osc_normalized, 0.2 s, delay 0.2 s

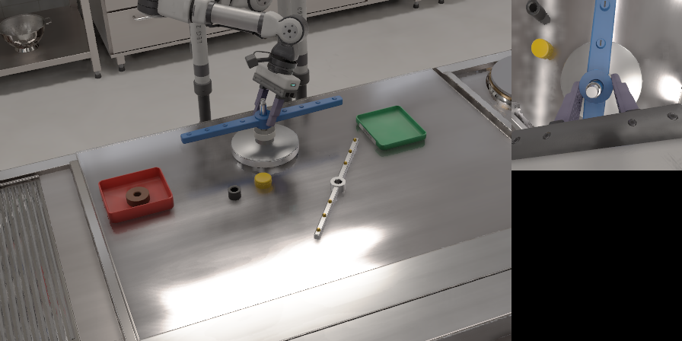R 704 -33 92, 22 -37 -90, -85 -53 1, 42. Camera 2325 -223 1152, -80 8 -60, 13 99 -4

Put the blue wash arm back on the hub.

[0.000, -0.003, -0.015, 0.000, 0.000, 0.000, 0.46]
